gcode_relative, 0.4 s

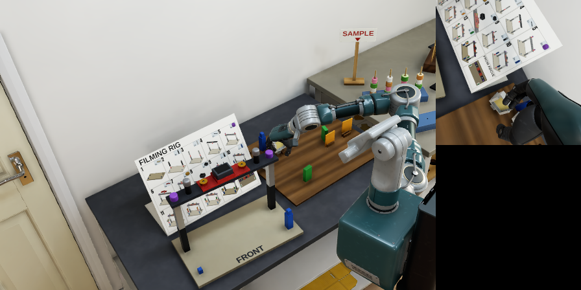R 552 -217 900, 7 -12 -99, 95 30 3, 35, tips 15 22 124, 24 72 126, 7 72 126, -10 40 66, -21 39 59. Base. Camera -286 852 2085, 57 -52 -64, -73 -67 -11

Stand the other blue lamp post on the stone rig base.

G91 G1 X86.3 Y-46.4 Z-1.6 A-2.1 B-0.9 C-15.2 S35.0
